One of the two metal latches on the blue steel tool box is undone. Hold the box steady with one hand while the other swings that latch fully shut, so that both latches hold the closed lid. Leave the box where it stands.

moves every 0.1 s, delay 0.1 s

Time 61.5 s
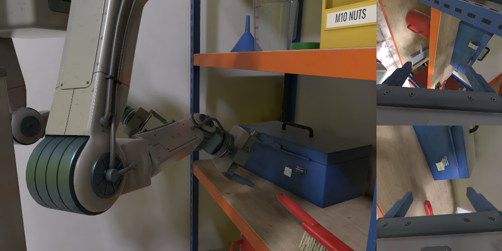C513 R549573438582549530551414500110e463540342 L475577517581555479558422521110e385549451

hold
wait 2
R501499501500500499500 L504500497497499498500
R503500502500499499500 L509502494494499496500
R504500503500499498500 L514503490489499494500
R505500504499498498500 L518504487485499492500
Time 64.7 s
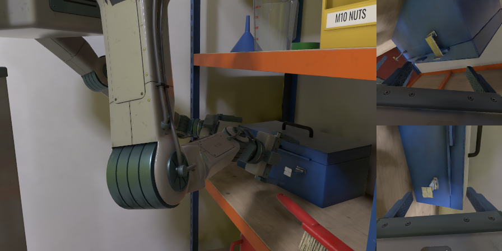C513 R572576456583537542533407517110e485544353 L545569515595503469527443578110e433516487

R507499505 L503500510498494503500
R506499504 L502501508498496503500
R506498504 L501502506499497503500
R505498504 L500504505499498504500
R505499504 L499505504500499504500
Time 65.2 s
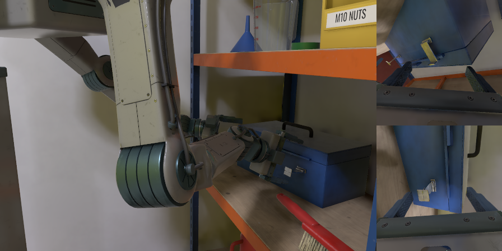C513 R575576457583537542533407517110e487545355 L547571518597507476524447581110e434516487

R504499503 L499507503500500505500
R504499502 L498507502501500505500
hold
hold
hold
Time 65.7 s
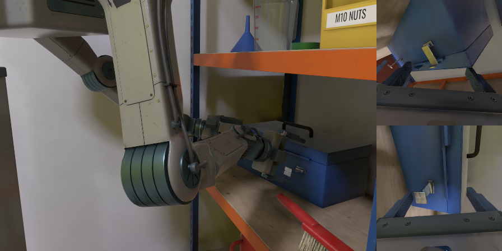C513 R576576458583537542533407517110e489545356 L547571518597510476526445580110e433516486

hold
L499505502
hold
R500500502
hold
hold
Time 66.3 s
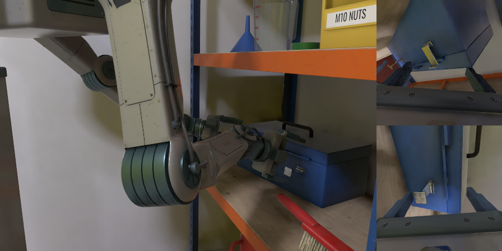C513 R576576458583537542533407517110e489545356 L547571518597510476526445580110e434516487

R499500502
hold
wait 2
R503498502498500504500
R506495503496500507500
R509492505494500511500
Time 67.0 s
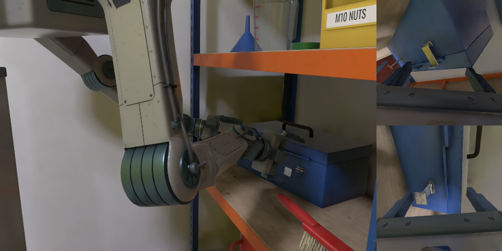C513 R577576458581540542536409518110e490545356 L547571518597511476526445580110e434516487

R509492506492500514500
R510490507491500516500
R511489508491500516500
R510490507493500514500
R508492506494500512500
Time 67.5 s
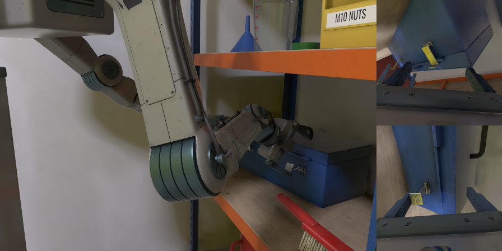C513 R580572460572560536553420527110e503543360 L547571518597511476526445580110e434516487

hold
hold
hold
R501499502
hold
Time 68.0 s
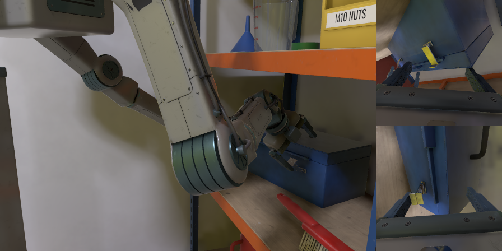C513 R582571461566567534560426530110e507542362 L547571518597511476526445580110e434516487

hold
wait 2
R500500502500500500460
R500500502500500500460
R500500502500500500460
hold
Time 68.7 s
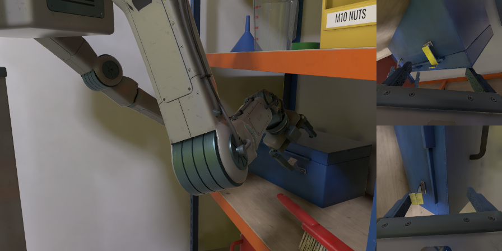C513 R582571461566567534560426530092e507542362 L547571518597511476526445580110e434516487

R501500501500500500460
R501500501500500500460
R501500501500500500460
R500503501499500501460
hold
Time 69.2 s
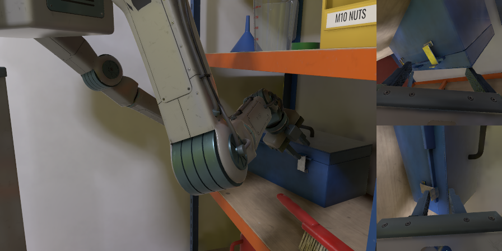C513 R581570461567566534559425530011e507542362 L547571518596511476526446580110e434515487

hold
hold
hold
R496497499500500500540 L496501501495501499500
R490492496500500500540 L493496499493502496500
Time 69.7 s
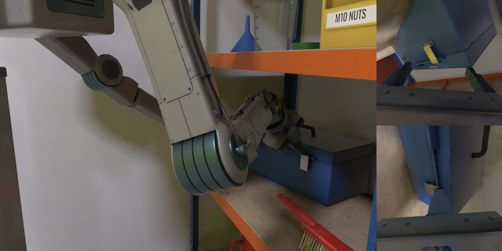C513 R582570461566567534559426531000e507542362 L547571518596510476526446580110e434515487

R483489491500500500540 L489492496493503492500
R476488488500500500540 L486488494496505489500
R470490483500500500540 L483490488502507489500
R465494480500500500540 L481495481509510491500
R464498478500500500540 L478501475511513494500
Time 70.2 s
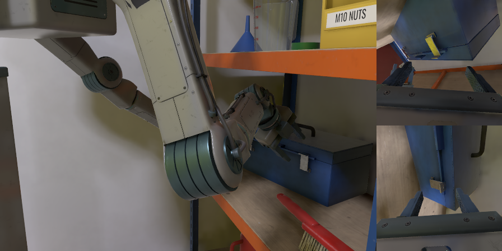C513 R570567455566567534560426531096e501541354 L541569514594497466527443578110e431518487

R465500479500500500524 L477503473509516496500
R469500481 L476506471507518499500
R473500484 L475507471506519500500
R478500487 L474507472505519501500
R483500490 L473506475504518502500
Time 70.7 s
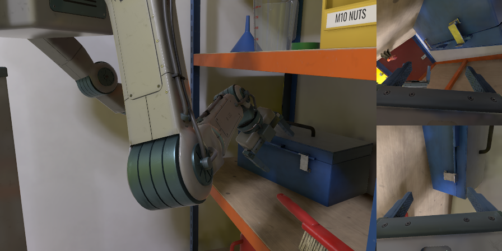C513 R559567449566567534560426531110e490541346 L532572503583500445542435564110e429520486

R489499494 L472506479503516501500
L471507481501513500500
R498499499 L473507485500510499500
L476505488499508499500
L483502492499505499500
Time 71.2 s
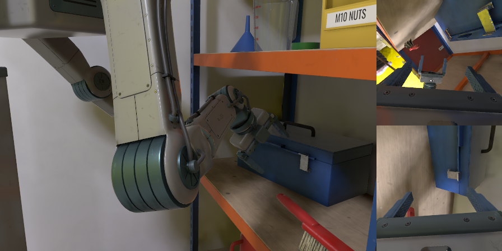C513 R557567447566567534560426531110e487541345 L521575496572501431553434554110e425524484

hold
hold
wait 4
R498498499 L499498500
hold
hold
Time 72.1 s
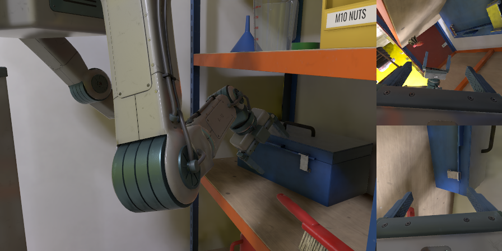C513 R557567447566567534560426531110e487541345 L519576495570501429554435553110e424525484

hold
hold
hold
hold
hold
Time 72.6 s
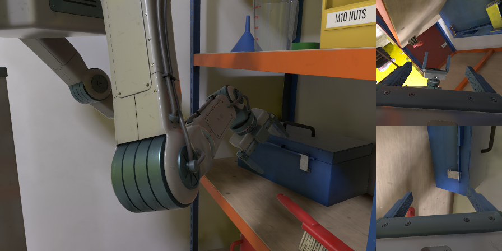C513 R557567447566567534560426531110e487541345 L519576495570501429554435553110e424525484

hold
hold
hold
hold
hold
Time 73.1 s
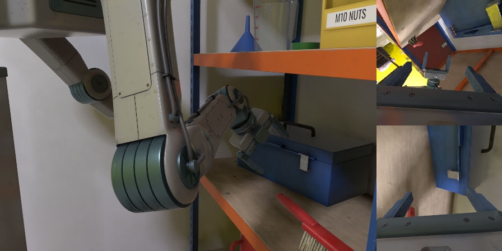C513 R557567447566567534560426531110e487541345 L519576495570501429554435553110e424525484

done
